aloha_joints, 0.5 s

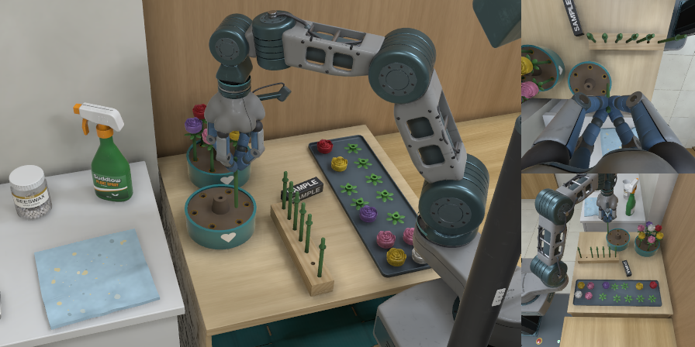R joints -11 -43 21 78 -2 82 -81, 462 369 229, -1 0 -100, -73 68 0, 3, tips 0 -11 158, 11 0 157, 0 11 158, -11 0 157. Torso joints 534. Base. Camera -561 643 1059, 74 -24 -63, -29 -96 2
[-0.190, -0.753, 0.363, 1.358, -0.041, 1.429, -1.407, 0.02, 0.000, -0.011, 0.158, 0.011, 0.000, 0.157, 0.000, 0.011, 0.158, -0.011, 0.000, 0.157, 0.534, 0.000, 0.000, 0.000]

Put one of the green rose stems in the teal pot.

[-0.467, -0.293, 0.754, 0.805, 0.019, 1.584, -1.649, 0.00, 0.000, -0.004, 0.155, 0.003, 0.000, 0.152, 0.000, 0.000, 0.152, -0.002, 0.000, 0.152, 0.534, 0.000, 0.000, 0.000]
